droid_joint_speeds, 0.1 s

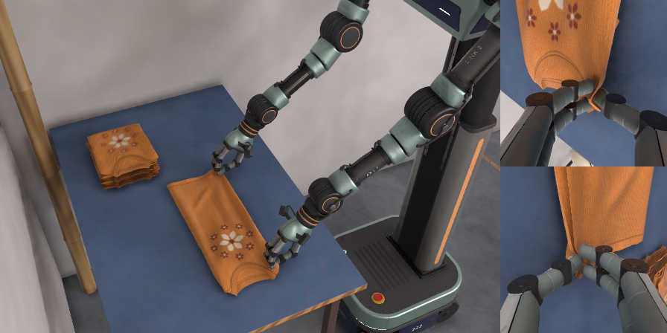R joints 23 -5 37 -11 -23 10, 627 -190 30, 61 0 -79, 79 0 61, 0, tips 0 -9 144, 12 3 146, -12 3 146. L joints 27 -4 32 -11 -21 10, 638 192 31, 61 0 -79, -79 0 -61, 0, tips 0 18 143, 12 4 144, -12 3 145. Torso joints 931. Base. Camera 1057 979 1201, -30 -66 -68, -91 42 0

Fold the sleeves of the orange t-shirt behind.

[0.05, 0.00, -0.08, -0.02, 0.03, 0.02, 1.00, 0.000, -0.012, 0.016, 0.000, 0.016, 0.010, 0.000, 0.010, 0.007, 0.01, 0.00, -0.01, 0.00, 0.00, 0.00, 1.00, 0.000, 0.000, 0.000, 0.000, -0.013, 0.002, 0.000, 0.000, 0.000, 0.000, 0.000, 0.000, 0.00]
